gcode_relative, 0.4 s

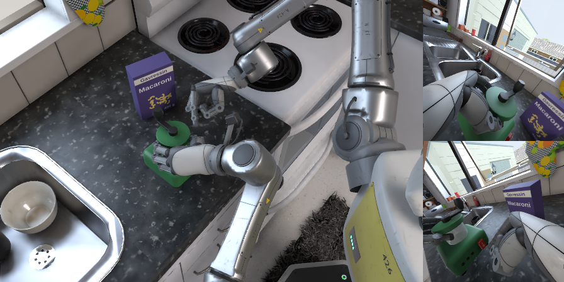R 440 -423 997, 37 75 -54, 90 -44 0, 0, tips 23 48 87, 19 51 134, 7 47 80, -11 43 71. L 497 -323 1059, 24 -78 -57, -95 -30 0, 54, tips 13 -17 134, 25 -89 135, 7 -85 135, -11 -82 132. Camera 457 252 1882, -5 -57 -82, -100 9 -1

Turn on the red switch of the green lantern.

T1 G91 G1 X-18.3 Y-59.8 Z36.7
T2 G91 G1 X71.6 Y-35.9 Z-7.4 A0.1 B0.1 C-1.6 S39.5
T2 M100 (ring) 0.0 2.7 -1.2
